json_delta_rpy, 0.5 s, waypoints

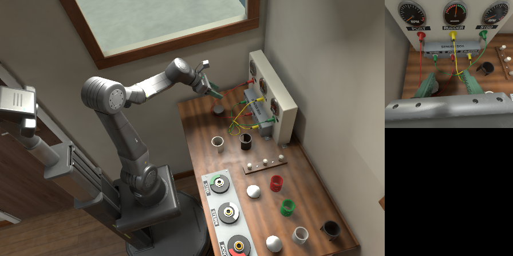R 490 228 1081, 66 -10 -74, -4 -99 9, 59. Camera 296 -598 1940, 3 62 -79, 96 -25 -16

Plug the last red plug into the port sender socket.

{"done": true}
